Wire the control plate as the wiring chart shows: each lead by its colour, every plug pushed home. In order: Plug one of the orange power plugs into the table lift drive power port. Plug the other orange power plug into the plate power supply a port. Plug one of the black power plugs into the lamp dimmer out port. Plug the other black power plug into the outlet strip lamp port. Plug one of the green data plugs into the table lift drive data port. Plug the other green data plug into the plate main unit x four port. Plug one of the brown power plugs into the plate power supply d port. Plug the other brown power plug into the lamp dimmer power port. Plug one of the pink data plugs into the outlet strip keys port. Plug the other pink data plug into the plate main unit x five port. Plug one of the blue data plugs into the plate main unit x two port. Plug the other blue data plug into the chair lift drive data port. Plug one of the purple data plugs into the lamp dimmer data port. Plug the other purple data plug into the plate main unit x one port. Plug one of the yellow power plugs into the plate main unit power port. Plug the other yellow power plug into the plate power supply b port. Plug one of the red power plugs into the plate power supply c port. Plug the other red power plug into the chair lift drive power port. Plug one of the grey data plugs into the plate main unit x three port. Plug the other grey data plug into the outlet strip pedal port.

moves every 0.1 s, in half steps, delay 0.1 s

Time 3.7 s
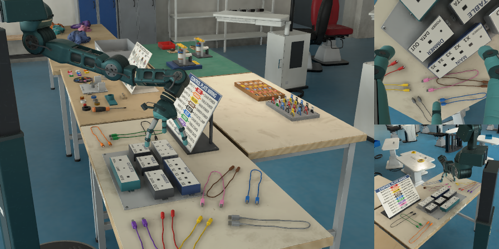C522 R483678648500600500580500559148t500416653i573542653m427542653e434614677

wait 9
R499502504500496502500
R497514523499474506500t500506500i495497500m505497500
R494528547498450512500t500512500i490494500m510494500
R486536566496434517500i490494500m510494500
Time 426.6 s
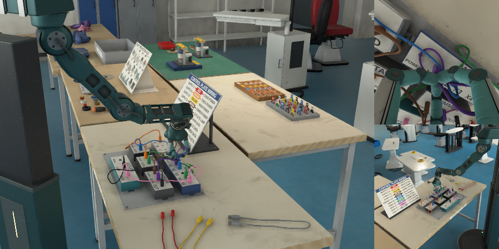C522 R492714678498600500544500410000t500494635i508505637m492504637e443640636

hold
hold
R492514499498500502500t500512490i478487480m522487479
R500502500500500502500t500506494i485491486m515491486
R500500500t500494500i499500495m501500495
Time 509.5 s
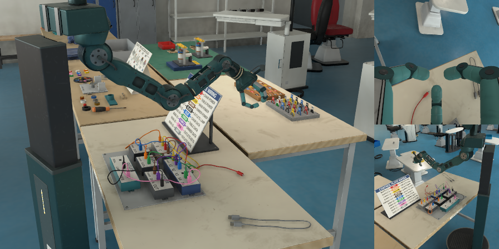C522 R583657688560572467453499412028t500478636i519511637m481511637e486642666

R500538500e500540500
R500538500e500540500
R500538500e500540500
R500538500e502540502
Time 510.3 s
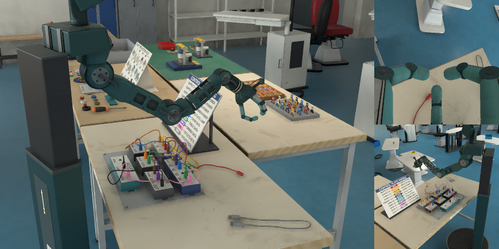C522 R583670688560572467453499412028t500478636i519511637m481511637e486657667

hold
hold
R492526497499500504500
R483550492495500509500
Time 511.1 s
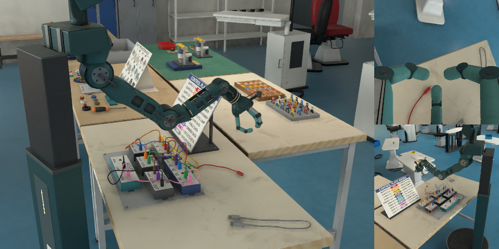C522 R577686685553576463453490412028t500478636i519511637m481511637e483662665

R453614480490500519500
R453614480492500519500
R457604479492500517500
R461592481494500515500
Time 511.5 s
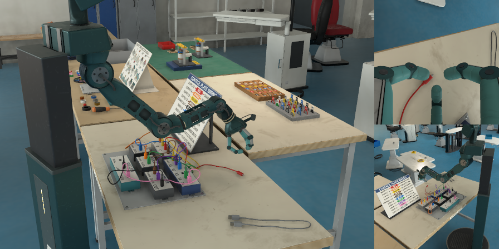C522 R567710681542580458455478414028t500478636i519511637m481511637e476669662

R466576486496498513500
R474558489497498510500
R487532494497500506500
hold
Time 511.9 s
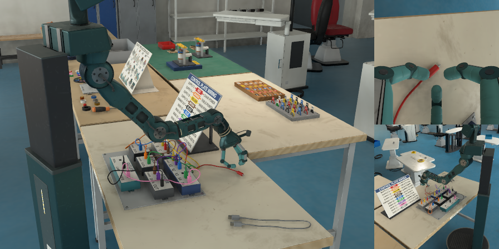C522 R561725678536582455458471414028t500478636i519511637m481511637e473673660

R500500500500500500500
hold
hold
R500514500
R500528500502500500500
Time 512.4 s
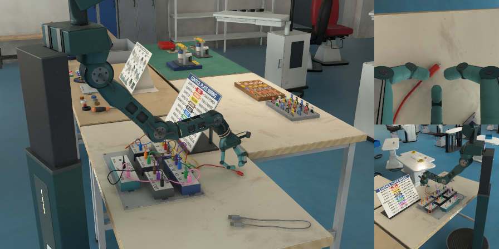C522 R561725677535582455458471414028t500478636i519511637m481511637e473673660

R498528500
R498522500
R500518500
R500516500t500502500i497498500m502499500
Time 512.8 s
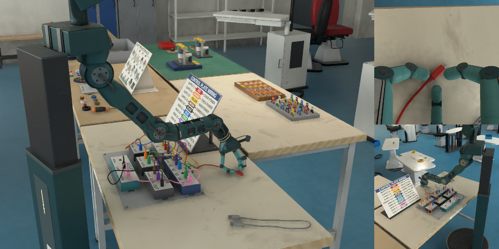C522 R560730677535582455458472414028t500478636i519511637m481511637e473673660

R500510500t500504500i495497500m504497500
Rt500504500
R502510500t500504500i495497499m504498500
Rt500504500i495497499m504498500
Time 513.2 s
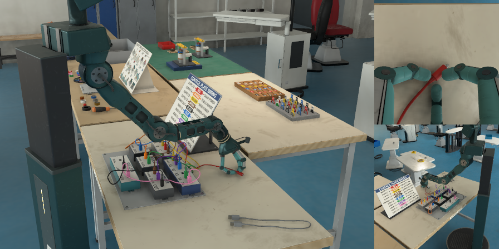C522 R560731678535582456458472414020t500481636i515509637m483510636e473673660

Rm504498500
Rt500504500i498499500
Rt500504500i501500500m504498500
Rt500504500m501499500
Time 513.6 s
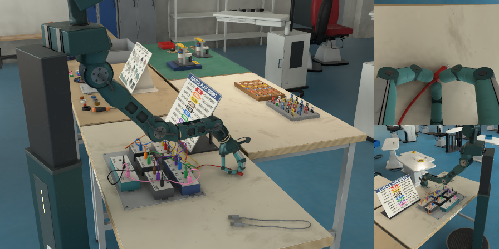C522 R561732678536582456458472414012t500486636i512507636m487507636e473673660

Rt500500499i499499499
Rt500502498i494497497m503498497
Rt500501498
Rt500502499m504498498
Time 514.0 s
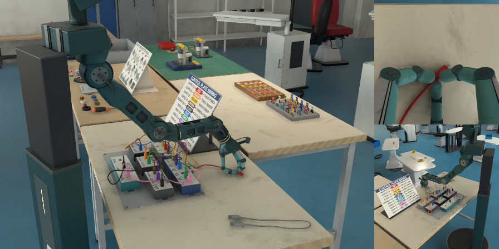C522 R560732678535582455458472414009t500488636i512507635m489507636e473673660

Ri497499500
R500508500i499499501
R500510500i500500502
R500512498
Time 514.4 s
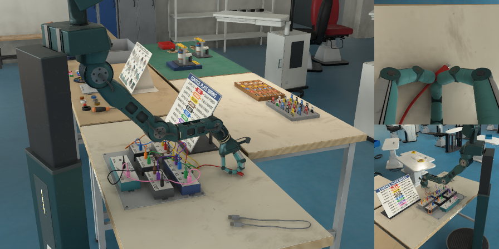C522 R561732678536582455458472414006t500488636i509505633m489506635e473673660

R500514498
hold
Rt500502498m503498498
R500516498m503497498
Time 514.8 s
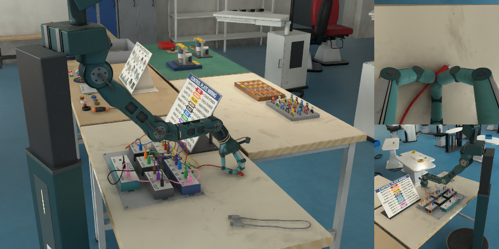C522 R561732678536582456458472414006t500488636i509505633m489506635e473673661

hold
R498514498i500500503m503497498
R500508498m503497498
R500500498m503497498
R500486498i501500503m503497497
R500470498m503497497
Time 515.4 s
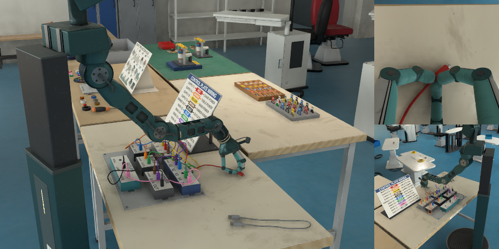C522 R561732678535582455458472414006t500488636i509505634m489506636e473673660

R498460500t500503497i500500501m503496496
R498460500t500503499i495497497m504497498
R500474500t500504499i494497496m505497497
hold
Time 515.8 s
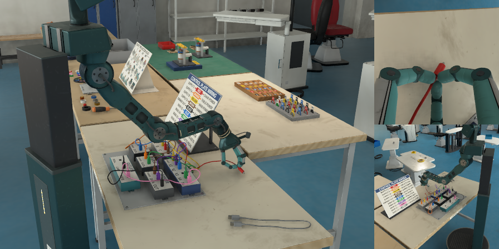C522 R560725678536582456458472414006t500489635i509505636m490506635e473673660

Rt500502499i499499499m503498498
Rt500503499m504498498
hold
R498490500e498492500
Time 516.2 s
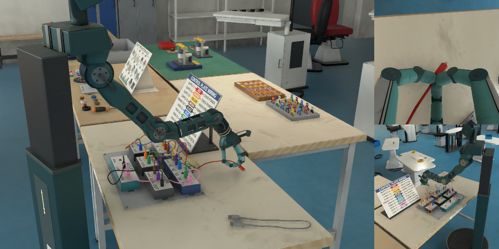C522 R561723677535582455458472414002t500489636i506503633m491505635e473673660

R498474500e498476500
R500458500e500460502
R500450500e500454502
R500444500e500454502
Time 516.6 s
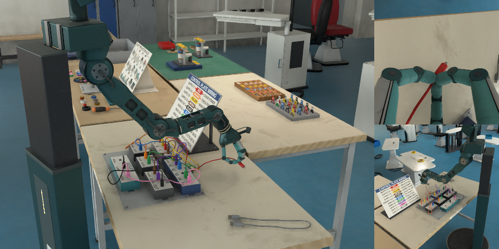C522 R560718678535582455458472414002t500490636i506504634m491505636e473669660

R500450500e500456500
R500458500e500456500
R500472500e500458500
R500486500e500474500
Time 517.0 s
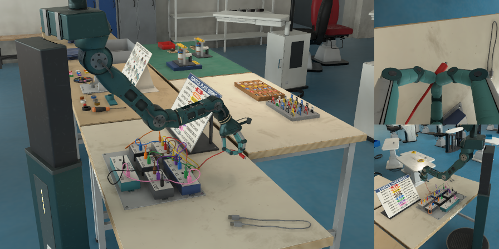C522 R560708678535582455458472414002t500490636i506504634m491505636e473659660

hold
hold
hold
hold
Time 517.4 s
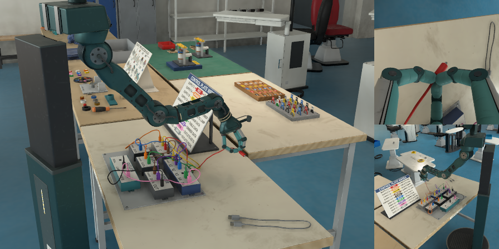C522 R560706677535582455458472414002t500490636i506504634m491505636e473656660

R487492510485478492500
R474484519468456484500
R463478529457442479500t500504498i498499499m505497497
R460474531455438479500t500503498i499499500
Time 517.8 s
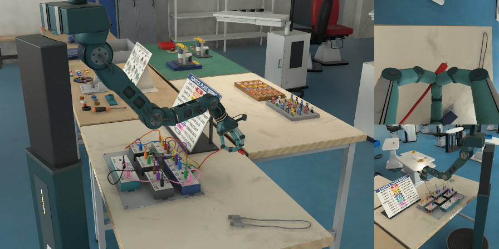C522 R558705679547575453469464412002t500490636i506504634m491505636e467660660

R456474532455436479500
R453474530455436479500t500504498i498499499
R451472530453438480500t500505497i497498498m506496496
R450474533453438480500i496498498m507496495
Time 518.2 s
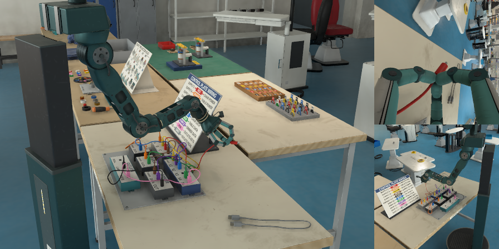C522 R550698686577551462501439421002t500490636i506503634m491505636e452668657

R446474535453436478500t500506496i496498497
R444474537451436478500
R444472537451438478500i495497497m508495494
R444474537453440478500i496498497
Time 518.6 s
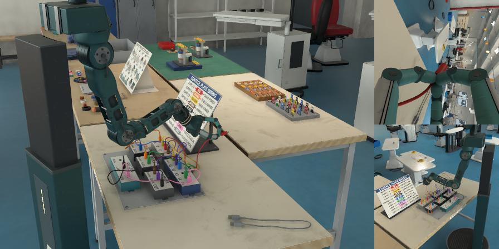C522 R539692694595528489520415452002t500490636i506503634m491505636e438674650

R440476538453440478500
R439478540451438478500
R439478542451438478500
R439480544453438476500
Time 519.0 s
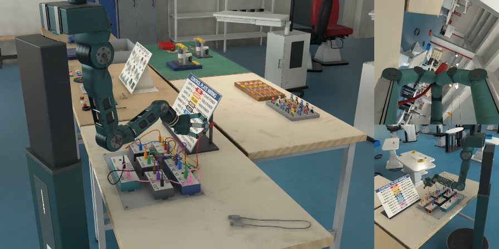C522 R527686703596515525517402493002t500490636i506503634m491505636e429676643

R437484546452438474500
R436488548452440474500
R436490548452440474500
R436494550452440474500
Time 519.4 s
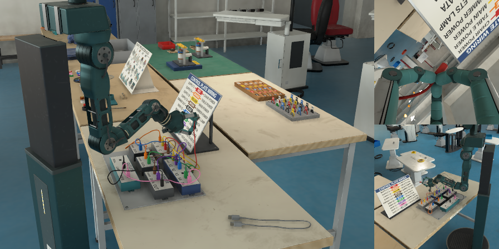C522 R513683714579514559494405530002t500490636i506503634m491505636e423676638

R436498550452438474500
R434500551452438474500
R434504551454438472500
R434508549454438472500
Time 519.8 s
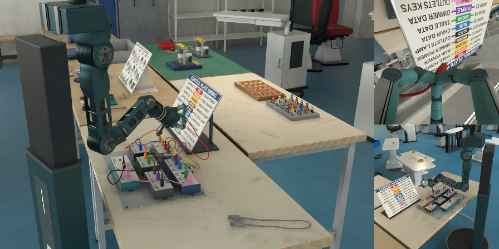C522 R498682725551526582458424550002t500490636i506503634m491505636e423676637

R433512547454438472500
R435514546456438471500
R435520545456438469500
R437522542456438469500
